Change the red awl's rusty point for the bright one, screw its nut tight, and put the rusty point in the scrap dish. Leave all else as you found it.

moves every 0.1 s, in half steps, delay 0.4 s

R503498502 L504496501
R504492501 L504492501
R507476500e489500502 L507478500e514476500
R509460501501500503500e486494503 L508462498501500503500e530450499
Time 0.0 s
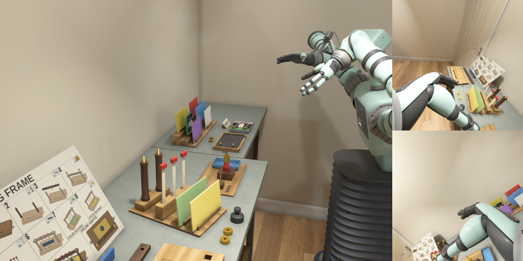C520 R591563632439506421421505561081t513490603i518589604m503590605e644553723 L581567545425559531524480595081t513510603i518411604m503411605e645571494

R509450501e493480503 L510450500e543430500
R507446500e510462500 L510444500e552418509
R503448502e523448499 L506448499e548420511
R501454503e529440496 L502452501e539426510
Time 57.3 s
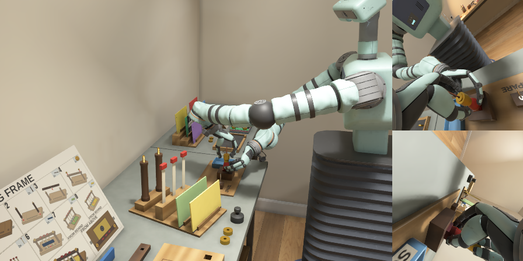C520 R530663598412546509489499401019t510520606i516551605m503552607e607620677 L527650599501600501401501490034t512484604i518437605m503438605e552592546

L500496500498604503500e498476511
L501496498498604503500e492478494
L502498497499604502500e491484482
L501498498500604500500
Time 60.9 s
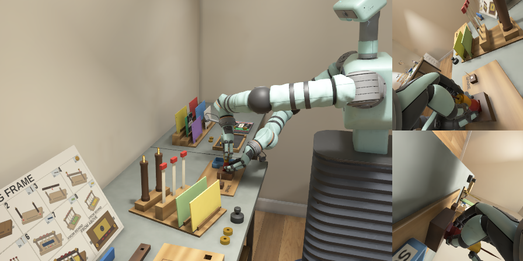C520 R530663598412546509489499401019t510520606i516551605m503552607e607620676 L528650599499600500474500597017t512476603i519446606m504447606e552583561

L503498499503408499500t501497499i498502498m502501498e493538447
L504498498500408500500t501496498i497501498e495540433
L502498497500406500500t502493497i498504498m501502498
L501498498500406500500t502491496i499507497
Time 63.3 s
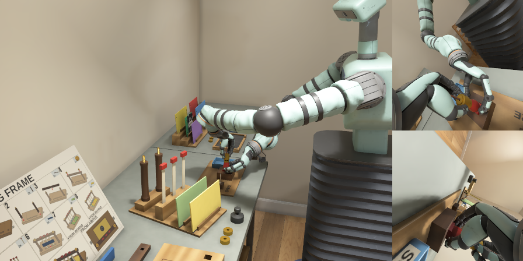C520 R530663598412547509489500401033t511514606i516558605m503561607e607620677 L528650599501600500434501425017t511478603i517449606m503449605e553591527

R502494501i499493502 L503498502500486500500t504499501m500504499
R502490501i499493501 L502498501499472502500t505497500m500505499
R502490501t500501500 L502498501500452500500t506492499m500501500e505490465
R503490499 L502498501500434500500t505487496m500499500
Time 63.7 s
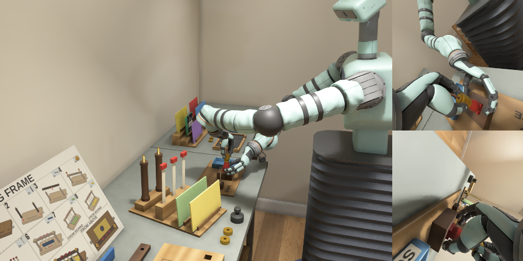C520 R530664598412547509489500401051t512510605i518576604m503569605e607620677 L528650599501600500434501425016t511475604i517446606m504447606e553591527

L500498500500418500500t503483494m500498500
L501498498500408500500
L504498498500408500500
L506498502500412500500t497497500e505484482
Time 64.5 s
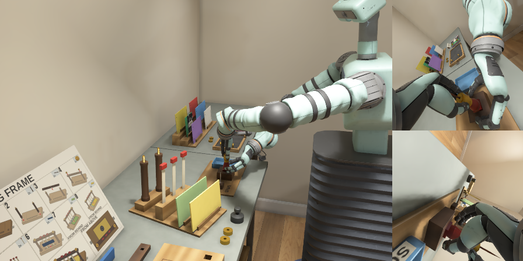C520 R530662598412547509489500401046t513510605i518569605m503569605e607619677 L528650599501600499516499401016t515476604i517447606m503449605e555582512

L500498500499402502500t509482495
L502496501499402502500
L502496501498408503500
L504494501498416503500e489514573
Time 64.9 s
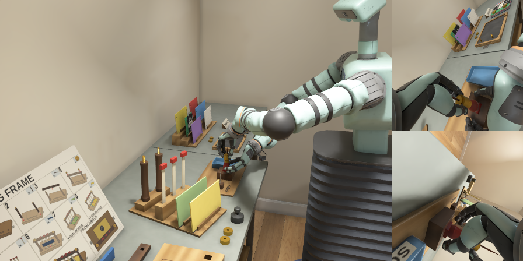C520 R530662598412547509489500401046t513510605i518569605m503569605e607619677 L528650599501600500576499435017t507478606i517450605m503448606e557589512

L504492501499432502500
L502492501497452501500
L502492501497472501500
L503492499
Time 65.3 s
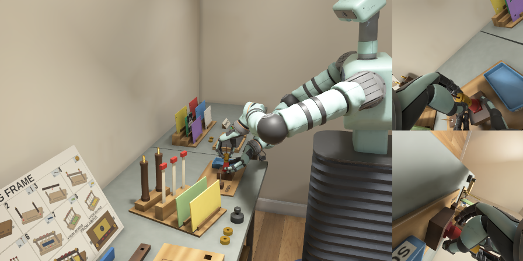C520 R530662598412547509489500401046t513510605i518569605m503569605e607619677 L528650599500600501600500502016t512475605i517446606m503447605e555596524

L503494499
hold
hold
hold
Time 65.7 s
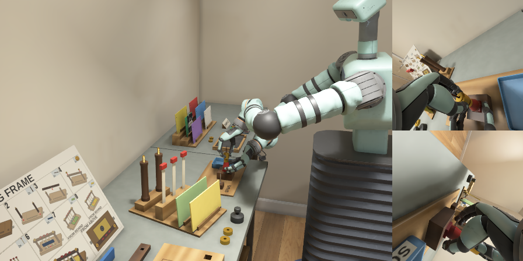C520 R530662598412547509489500401046t513510605i518569605m503569605e607619677 L528649599500600500592500539016t513475605i517445606m503447605e553596534

hold
hold
hold
L503494502
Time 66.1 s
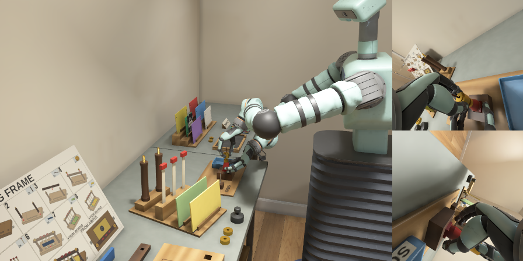C520 R530662598412547509489500401046t513510605i518569605m503569605e607619677 L528648599500600500592500540016t513475605i517445606m503447605e553596534

hold
L503496499
hold
L503494499
L504490498
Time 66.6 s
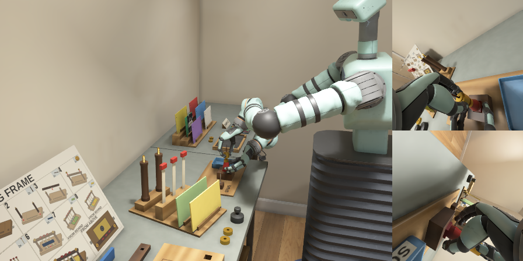C520 R530662598412547509489500401046t513510605i518569605m503569605e607619677 L528648599500600500592500540016t513475605i517445606m503447605e553596534

L504482498
L503470499
L503464499
L503466499
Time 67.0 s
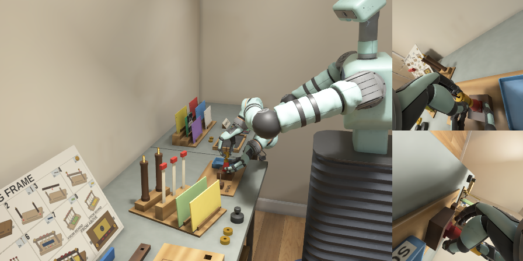C520 R530662598412547509489500401046t513510605i518569605m503569605e607619677 L528648599500600500592500540016t513475605i517445606m503447605e553595534

L502474501
L503486499
L503494499
hold
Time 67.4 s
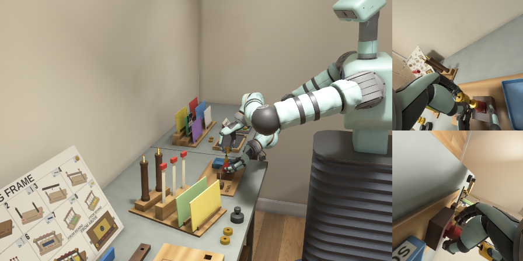C520 R530662598412547509489500401046t513510605i518569605m503569605e607619677 L528642599499600500592500540016t513475605i517445606m503447605e552592534

hold
L502484501
L500470500
L498456496500506500500
L493450488500518500500
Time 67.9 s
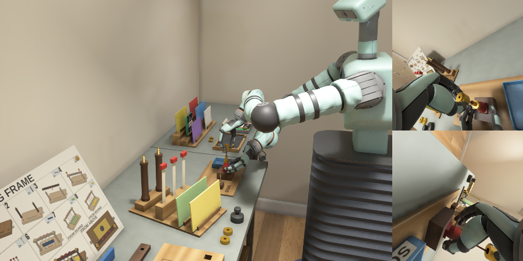C520 R530662598412547509489500401046t513510605i518569605m503569605e607619677 L528640599500600500592500540016t513475605i517445606m503447605e552590533

L478460475500542500500
R503496499 L467476463500564500500
R511490498 L467488460500574500500
R518484498 L470496465500576500500
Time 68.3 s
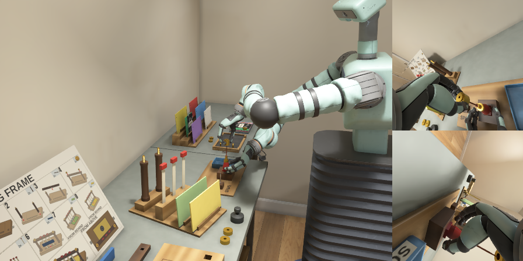C520 R530662598412547509489500401046t513510605i518569605m503569605e607619677 L527633598500600500593500536016t513475605i517445606m503447605e551586533

R527478499 L474500470502576501500
R530472501 L476502474502576501500
R528464502500496507500e501492520 L478504475500576500500
R522458503502494516500e503492521 L478504475500576500500
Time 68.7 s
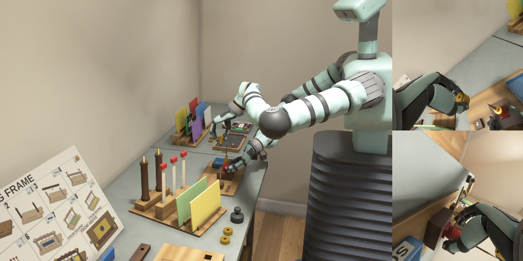C520 R531661598412547509489500401046t513510605i518569605m503569605e607619678 L520629591501600500599499489016t513475605i517445606m503447605e555589516

R517456504502494518500e506496519 L475504476502576501500
R514456505500494517500 L475504476502576501500
R505458503499496512500 L478502475500578500500
R493458503 L478502475500576500500
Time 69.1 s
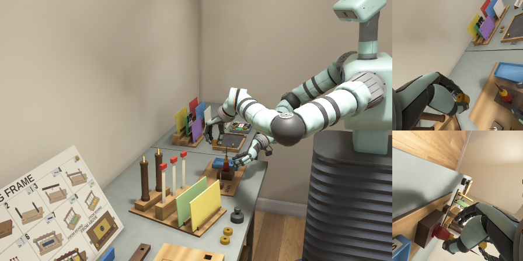C520 R537655598410543508491500400046t513510605i518569605m503569605e608618681 L515630585501600500577499436016t513475605i517445606m503447605e561589503

R489464502 L479502478502570501500
R492472502 L484502482501562503500
L491500489499546502500
L496498495499528502500
